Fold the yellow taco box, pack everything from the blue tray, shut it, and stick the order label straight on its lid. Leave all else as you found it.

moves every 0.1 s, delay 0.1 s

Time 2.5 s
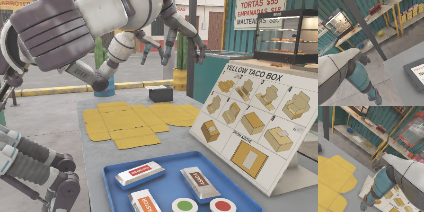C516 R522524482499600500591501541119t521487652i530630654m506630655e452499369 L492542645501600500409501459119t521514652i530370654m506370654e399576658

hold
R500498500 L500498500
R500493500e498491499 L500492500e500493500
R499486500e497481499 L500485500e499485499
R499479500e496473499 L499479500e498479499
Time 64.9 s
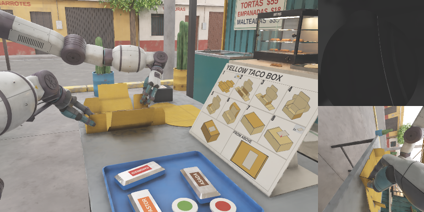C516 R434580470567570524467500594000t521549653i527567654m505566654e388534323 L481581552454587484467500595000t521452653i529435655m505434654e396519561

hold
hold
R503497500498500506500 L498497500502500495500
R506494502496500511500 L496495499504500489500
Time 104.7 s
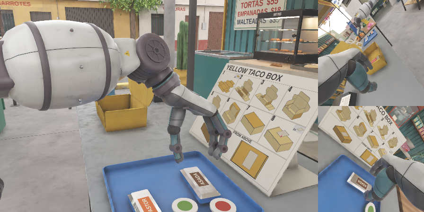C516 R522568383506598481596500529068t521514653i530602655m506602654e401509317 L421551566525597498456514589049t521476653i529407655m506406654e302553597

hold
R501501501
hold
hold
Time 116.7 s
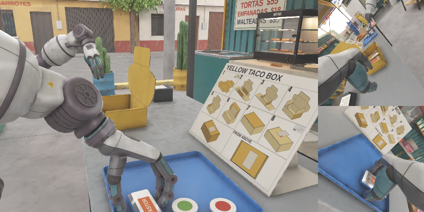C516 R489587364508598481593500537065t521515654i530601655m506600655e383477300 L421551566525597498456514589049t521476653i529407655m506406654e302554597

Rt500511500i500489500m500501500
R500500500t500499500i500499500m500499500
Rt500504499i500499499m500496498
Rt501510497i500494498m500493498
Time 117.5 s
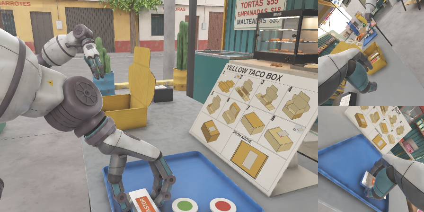C516 R489585364508598481593500537048t522524653i530591654m505593654e383475300 L421551566525597498456514589049t521476653i529407655m506406654e302554597

R499462500m501492499
R499459500t500516497
R499462501e492479498
R500477500
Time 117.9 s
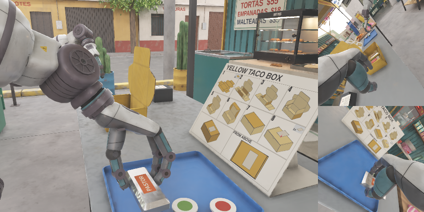C516 R489570364508598481593499537047t522524653i530590655m506592655e381465299 L421551566525597498456514589049t521476653i529407655m506406654e302554597

hold
hold
hold
R500499500
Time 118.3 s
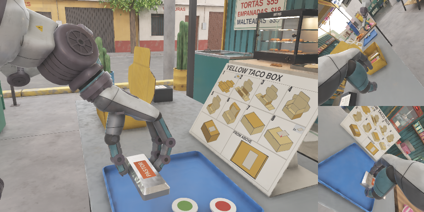C516 R489565364508598481593500537047t522524653i530590655m506592655e379462299 L421551566525597498456514589049t521476653i529407655m506406654e302554597

hold
R496498515499494500500
R489496541499484500500
R483495559500477500500
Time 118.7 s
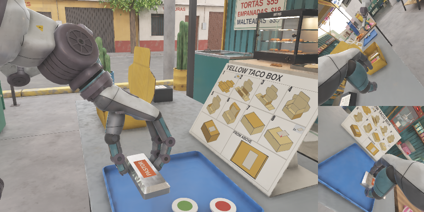C516 R489564366508598481592500540047t522524653i530590655m506592655e379463299 L421551566525597498456514589049t521476653i529407655m506406654e302554597

R482494564500475500500
R482494564500475500500
R482494563500474500500
R482495563500474501500
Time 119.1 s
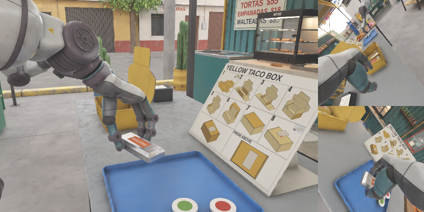C516 R481562393515598485571500570047t522524653i530590655m506592655e384473300 L421551566525597498456513589049t521476653i529407655m506406654e302554597

R483494564500475501500
R483495564501475500500e525550523
R483494564501475500500e528546527
R483494564500475501500e532545533
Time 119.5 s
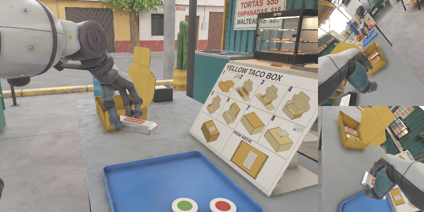C516 R474560421520598492540500592047t522524653i530590655m506592655e392495307 L421551566525597498456513589049t521476653i529407655m506406654e302554597

R483494563500475501500
R483495563500475500500
R482496563500477500500
R481497563500481501500
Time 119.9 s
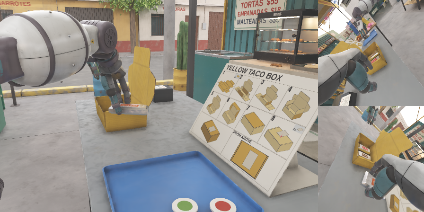C516 R467557449521598499502500600047t522524653i530590655m506592655e407514324 L421551566525597498456513589049t521476653i529407655m506406654e302553597

R481499563500487500500
R480501563501491500500
R479502563501492500500
R479502563500493500500e523518555
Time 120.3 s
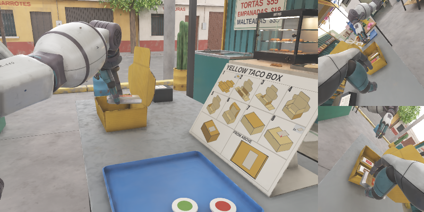C516 R458557477520598504479500598047t522524653i530590655m506592655e420527347 L421551566525597498456513589049t521476653i529407655m506406654e302553597

R479502563500493500500
R480505562501493500500
R480510561501493500500
R485522547501494500500
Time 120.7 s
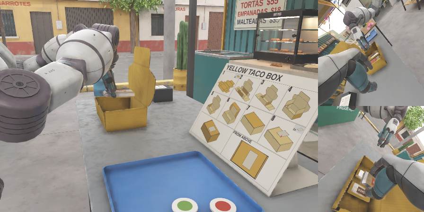C516 R449559505519598506469500595047t522524653i530590655m506592655e429535372 L421551566525597498456513589049t521476653i529407655m506406654e302553597

R494542524
R500549506501499499500
R501539499
R501523498t500508499i500495499m500496499
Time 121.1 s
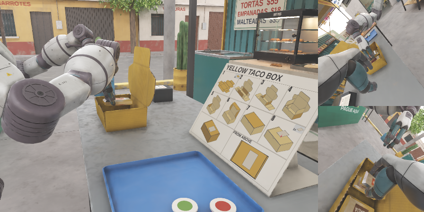C516 R445574519519598507463500593047t522524653i530590655m506592655e428543384 L421551566525597498456514589049t521476653i529407655m506406654e302554597

R500510499t499500500i500499500m500499500
Rt500499500i500501500m500501500
hold
Rt500500499i500502500m500502500
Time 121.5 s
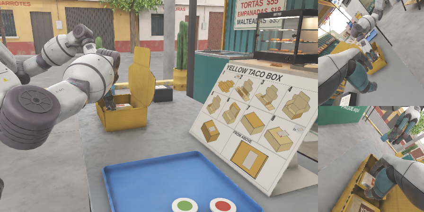C516 R445580519519598508463500593050t521521653i530591655m506592655e426545383 L421551566525597498456514589049t521476653i529407655m506406654e302553597

Rt500499500
Rt500496500i500505500m500505500
Rt500493501i500508500m500507500
Rt500495500m500506499
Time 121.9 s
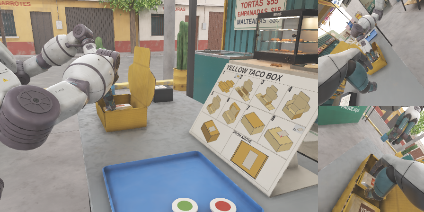C516 R446580518520598508463500593054t521520653i530594655m506595655e426545383 L421551566525597498456514589049t521476653i529407655m506406654e302553597

Ri499504500
hold
hold
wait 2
R499472498
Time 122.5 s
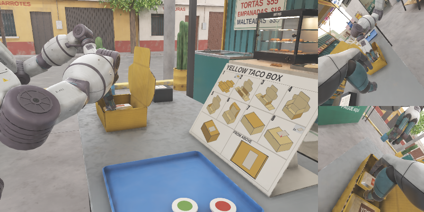C516 R446580518520598508463500593065t521515653i530601655m506601654e426545383 L421551566525597498456514589049t521476653i529407655m506406654e302554597

R499446493t500499500i500501500m500501500
R504446475500502500500t500498500i500502500
R510464455499504501500m500501500
R516480442500505501500e494479446
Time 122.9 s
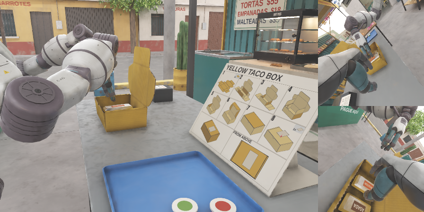C516 R446563514520598508464500593067t521515653i530602655m506602654e429539379 L421551566525597498456514589049t521476653i529407655m506406654e302553597

R518492436500505500500
R519497435500506500500
R519498436500506501500
R520499436499505501500
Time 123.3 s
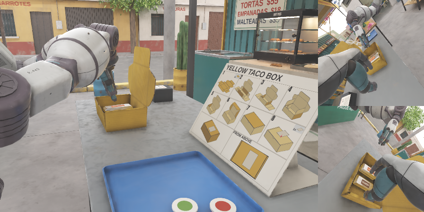C516 R453558487521598507472499596068t521514653i530602655m506602654e424530354 L421551566525597498456514589049t521476653i529407655m506406654e302554597

R520500436499504500500
R522501437499503500500
R525503438499502501500
R527505439
